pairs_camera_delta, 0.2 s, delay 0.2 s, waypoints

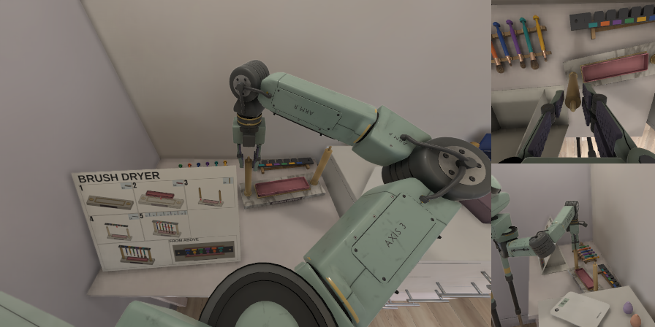R 9 -4 525, 0 71 70, 100 2 -2, 31. Base. Camera 563, 0 -71 -71

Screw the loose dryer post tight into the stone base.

rotation rx=+0.0 ry=-39.5 rz=-39.3 | base forward=+0 left=+1 turn_left=+0.0
